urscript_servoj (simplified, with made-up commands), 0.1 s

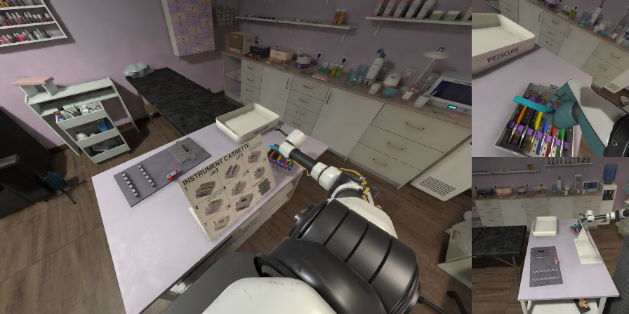R joints -4 58 73 26 -50 86, 393 -702 90, 30 7 -95, 20 -98 -1, 1, tips 15 34 124, 16 56 125, 6 45 63, -10 43 56, -22 42 51. Torso joints 448. Base. Head -40 45. Camera 53 -60 713, 54 -45 -71, -64 -77 0
servoj([-0.0641, 1.0075, 1.2768, 0.4553, -0.8790, 1.4930])
rq_move(251)
set_thumb([0.015, 0.034, 0.124])
set_index([0.016, 0.056, 0.125])
set_middle([0.006, 0.045, 0.063])
set_ring([-0.010, 0.043, 0.056])
set_little([-0.022, 0.042, 0.051])
set_torso([0.448])
set_base([0.000, 0.000, 0.0000])
set_head([-0.6995, 0.7869])

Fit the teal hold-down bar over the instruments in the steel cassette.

servoj([-0.0852, 0.9792, 1.2434, 0.4309, -0.8074, 1.4697])
rq_move(255)
set_thumb([0.016, 0.041, 0.123])
set_index([0.017, 0.051, 0.124])
set_ring([-0.011, 0.043, 0.056])
set_little([-0.022, 0.042, 0.052])
set_base([0.000, 0.000, -0.0002])
